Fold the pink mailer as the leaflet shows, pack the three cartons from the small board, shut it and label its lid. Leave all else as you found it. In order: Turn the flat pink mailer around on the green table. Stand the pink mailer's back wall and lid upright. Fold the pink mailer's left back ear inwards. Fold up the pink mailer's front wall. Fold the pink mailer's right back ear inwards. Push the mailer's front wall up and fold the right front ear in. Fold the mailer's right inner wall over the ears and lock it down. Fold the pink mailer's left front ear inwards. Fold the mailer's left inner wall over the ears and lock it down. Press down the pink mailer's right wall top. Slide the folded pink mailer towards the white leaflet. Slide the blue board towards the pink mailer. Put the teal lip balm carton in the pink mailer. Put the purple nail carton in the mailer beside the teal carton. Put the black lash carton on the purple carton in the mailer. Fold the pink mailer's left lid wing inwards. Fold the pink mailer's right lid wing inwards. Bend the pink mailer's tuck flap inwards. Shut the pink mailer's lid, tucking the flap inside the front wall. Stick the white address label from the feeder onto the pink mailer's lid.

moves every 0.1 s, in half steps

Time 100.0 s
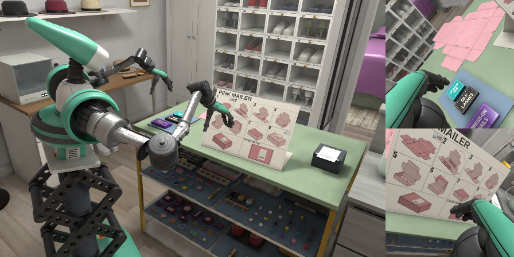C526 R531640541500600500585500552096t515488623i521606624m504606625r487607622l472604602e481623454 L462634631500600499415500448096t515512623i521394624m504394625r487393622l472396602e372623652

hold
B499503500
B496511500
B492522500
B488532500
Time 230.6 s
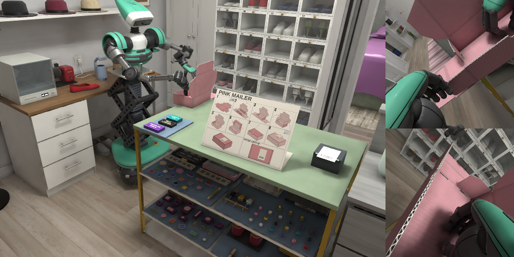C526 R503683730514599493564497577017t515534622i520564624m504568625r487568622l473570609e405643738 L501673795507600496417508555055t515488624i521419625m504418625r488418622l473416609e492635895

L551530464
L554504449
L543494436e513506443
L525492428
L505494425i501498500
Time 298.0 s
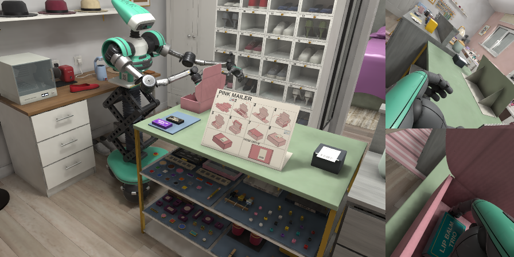C526 R529680728500600500579499439093t515494625i524599626m506604625r490540565l479539559e435645702 L576644748455521413411500546060t515491625i521416625m504416625r488415622l473413609e497635829

R493410499501490502500t500513502i500494501m500490500r500500497e513468477
R486404494500486500500t500495499i500503499m500501500r500500502l500500501
R478414489500482500500i500505499r500500502l500500502
R472440481501478502500r500500502
R466466470501474502500r500500501l500500501
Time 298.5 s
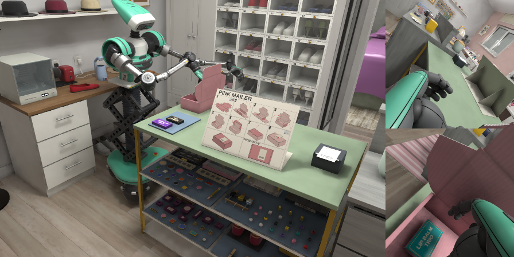C526 R526661727500600500586499448089t515495625i524599626m506600625r490540565l479539559e435640694 L576644748455521413411500546060t515491625i521416625m504416625r488415622l473413609e497635829

R461486460500470500500
R456492451500468500500
R452494444501470502500
R451494438501470502500e436502439
R449496434501470502500e430498440
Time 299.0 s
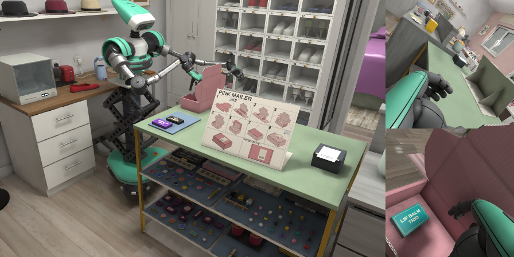C526 R514657713500600499597500476092t515493624i524600625m506600625r490540566l479539559e421642679 L576644748455521413411500546060t515491625i521416625m504416625r488415622l473413609e497635829

R449496434500470500500e428498445
R450498436502470499500e429498452
R451500438503470501500e430494458
R453498437501470502500
R456498437501470502500
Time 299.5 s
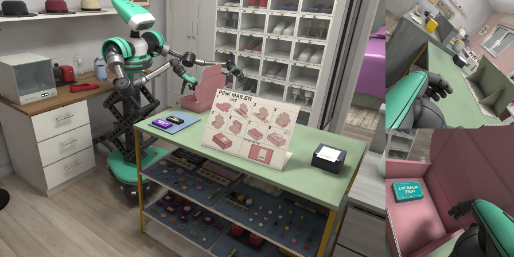C526 R502657698500600500600500500092t515493624i524600625m506600625r490540566l479539559e403641667 L576644748455521413411500546060t515491625i521416625m504416625r488415622l473413609e497635829

R455500436500470500500
R454500434500470500500
R455498431500470500500
R455498431501470502500
R454500429501470502500
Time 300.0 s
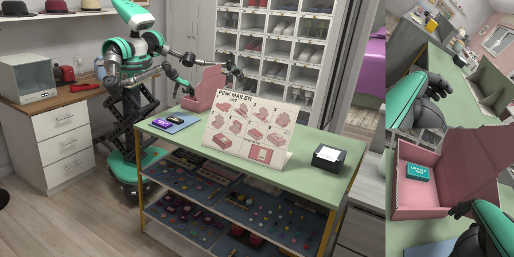C526 R490656679500600500596500530092t515493624i524600625m506600625r490540566l479539559e388637660 L576644748455521413411500546060t515491625i521416625m504416625r488415622l473413609e497635829

R453500428501470502500
R452500426500470500500
R452500426500470500500
R451500424501470502500
R450500422501470502500
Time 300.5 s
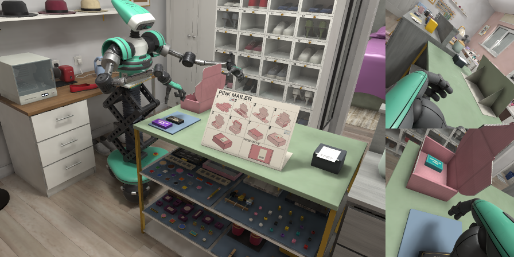C526 R477656660500600500584500554092t515493624i524600625m506600625r490540566l479539559e380632658 L576644748455521413411500546060t515491625i521416625m504416625r488415622l473413609e497635829

R449498421500470500500
R449500421498470501500
R448500419498470501500
R449500416500468500500
R458500434501476502500
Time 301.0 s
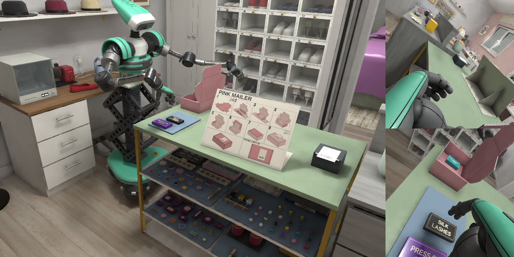C526 R466656640501600500569499573092t515493624i524600625m506600625r490540566l479539559e381629656 L576644748455521413411500546060t515491625i521416625m504416625r488415622l473413609e497635829

R479500468499488503500
R494500494
R501498502
hold
R503520501t500505500i500495500m500495500
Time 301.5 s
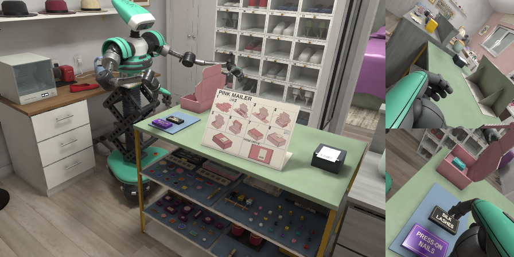C526 R462656634500600500562500578092t515493624i524600625m506600625r490540566l479539559e382628656 L576644748455521413411500546060t515491625i521416625m504416625r488415622l473413609e497635829

R504560500
R504586500t500505500m500495500
R503586501t500504500i500496500m500495500
R500570500t500501500i501500500m500499500
R498556501t500510501i500495501m500495500r500500499l500500499
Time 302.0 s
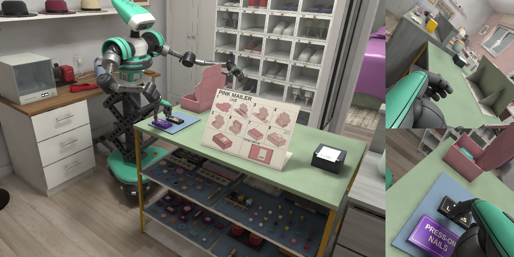C526 R463674634500600500562500578079t515500625i524593626m506593625r490540566l479539559e382634658 L576644748455521413411500546060t515491625i521416625m504416625r488415622l473413609e497635829

R498542501t500502500i500499500m500498500r499500500l500500501
R498530501t500507500i499497500m500496500r500500499l501500500
R500518500t500516499i499492500m500491499r500500498l500500498
Rt500499500i500501500m500499500r500500501l501500500
Rt500494499i501502499m500502500r500500501l500500501
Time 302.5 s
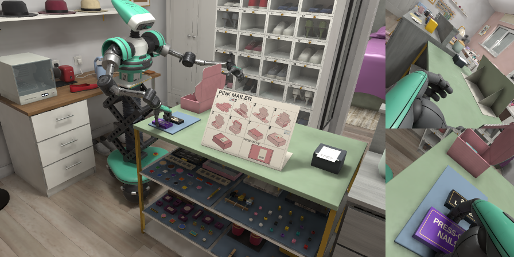C526 R463681634500600500562500578059t515513625i523589626m506586625r490540565l479539558e382636659 L576644748455521413411500546060t515491625i521416625m504416625r488415622l473413609e497635829

Rt500488499
Rm500504500
Rt500506500i500496500m500494501
Rt500514501i500490501m500488501
Ri500486500
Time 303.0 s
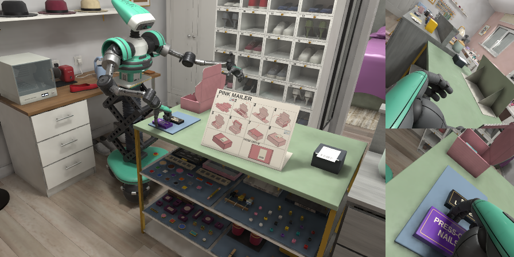C526 R463681634500600500562500578063t515508624i524587625m506586625r490540566l479539560e382636659 L576644748455521413411500546060t515491625i521416625m504416625r488415622l473413609e497635829

Rt500511500i500488500m500488500
Rt500502500i499500500m500498500
Rt501513499i499498500m500494499r500500498l500500498
Rt501523496i499493499m500490497r500500497
Rt502526495i499490499m500488497l501500497
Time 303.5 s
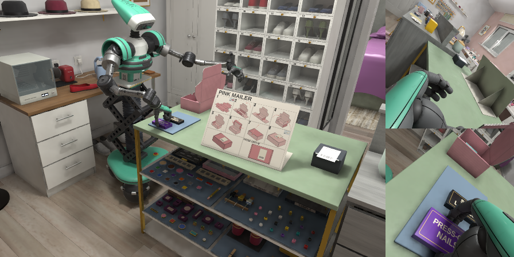C526 R463681634500600500562500578053t515514625i524582626m506581625r490540564l479539558e382636659 L576644748455521413411500546060t515491625i521416625m504416625r488415622l473413609e497635829

Rt501526494i499486498m499484496r500500497l501501497
Rr500500497
Rl500500498
Rt501526495r500500497l500500498
R499486498e497488495
R499458498r500501497l500501498
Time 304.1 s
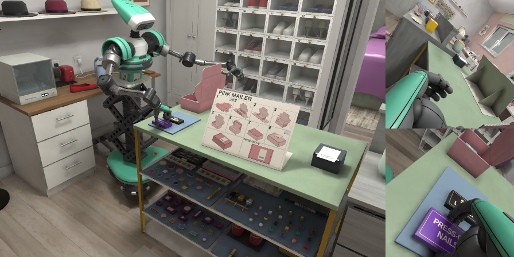C526 R463681634500600500562500578051t515514624i524581625m506580625r490540560l479540554e382635659 L576644748455521413411500546060t515491625i521416625m504416625r488415622l473413609e497635829

R503432505
R505426518m500485497r500501498l500501498
R515434542500502500500
R528444571
R540458589r499501499l500501499
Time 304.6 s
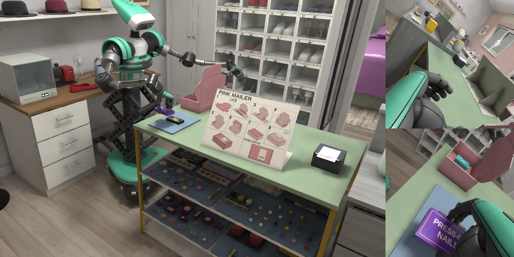C526 R467663645500600499563501578051t515514624i524581625m506580625r490541557l478541552e380632658 L576644748455521413411500546060t515491625i521416625m504416625r488415622l473413609e497635829

R549470592
R555480591
R561486590r500502499
R563488589
R564490591e551510511
